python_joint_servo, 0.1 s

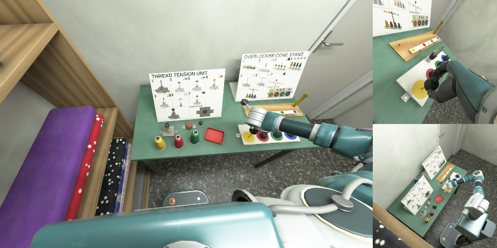R joints 47 71 -83 107 -148 83 -53, 420 -409 113, 0 -1 -100, 25 -97 1, 31, tips 16 24 124, 24 70 125, 6 69 125, -10 43 56, -22 42 51. Torso joints 833. Base. Head -5 60. Camera 119 -11 758, 50 -4 -87, -9 -100 0
arm.servo_j([0.817, 1.235, -1.453, 1.868, -2.591, 1.447, -0.918])
arm.gripper.move(0.031)
arm.move_thumb(0.016, 0.024, 0.124)
arm.move_index(0.024, 0.070, 0.125)
arm.move_middle(0.006, 0.069, 0.125)
arm.move_ring(-0.010, 0.043, 0.056)
arm.move_little(-0.022, 0.042, 0.051)
torso.move(0.833)
base.move(0.000, 0.000, 0.000)
head.move(-0.087, 1.049)

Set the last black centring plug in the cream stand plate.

arm.servo_j([0.806, 1.229, -1.458, 1.856, -2.601, 1.434, -0.910])
arm.gripper.move(0.016)
arm.move_thumb(0.015, 0.035, 0.122)
arm.move_index(0.023, 0.065, 0.124)
arm.move_middle(0.006, 0.063, 0.123)
arm.move_little(-0.021, 0.042, 0.051)
head.move(-0.086, 1.047)
